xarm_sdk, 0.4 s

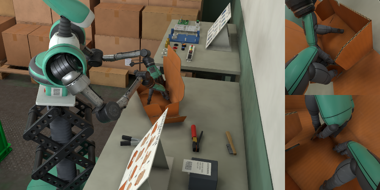R 528 51 14, 3 1 -100, 92 39 3, 96, tips 15 -12 123, 21 106 124, 4 109 125, -12 107 122, -28 103 103. L 544 146 41, 32 1 -95, -5 100 0, 0, tips 15 -40 123, 21 -53 125, 2 -51 124, -12 -50 121, -27 -49 109. Base. Camera 158 -1586 993, 15 86 -49, 99 -16 2
right.set_servo_cartesian([527.6, 50.7, 14.3, 178.2, -0.1, 113.2])
right.set_gripper_position(850)
right.move_thumb(14.6, -11.9, 123.1)
right.move_index(21.5, 105.9, 124.2)
right.move_middle(4.0, 108.5, 124.6)
right.move_ring(-12.3, 106.8, 122.0)
right.move_little(-27.7, 103.1, 102.9)
left.set_servo_cartesian([543.7, 146.4, 40.6, -179.7, 18.9, -177.2])
left.set_gripper_position(0)
left.move_thumb(15.2, -40.5, 122.9)
left.move_index(21.2, -52.6, 125.3)
left.move_middle(1.5, -50.6, 124.2)
left.move_ring(-12.2, -49.5, 121.1)
left.move_little(-27.3, -48.8, 109.3)
base.move(0.0, 0.0, 0.0)

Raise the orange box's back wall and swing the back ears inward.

right.set_servo_cartesian([528.5, 46.7, 30.6, 178.6, -0.4, 116.3])
right.set_gripper_position(804)
right.move_thumb(26.7, -4.0, 125.3)
right.move_index(21.4, 105.9, 124.4)
right.move_middle(3.0, 98.5, 126.6)
right.move_ring(-12.2, 106.2, 122.0)
right.move_little(-27.9, 104.3, 102.0)
left.set_servo_cartesian([548.7, 150.8, 28.9, -179.9, 17.9, -176.8])
left.move_thumb(20.3, -75.1, 103.1)
left.move_index(19.1, -30.7, 114.1)
left.move_middle(4.9, -41.1, 118.9)
left.move_ring(-11.4, -45.5, 119.2)
left.move_little(-26.6, -48.2, 109.0)
base.move(0.1, 0.0, 0.0)
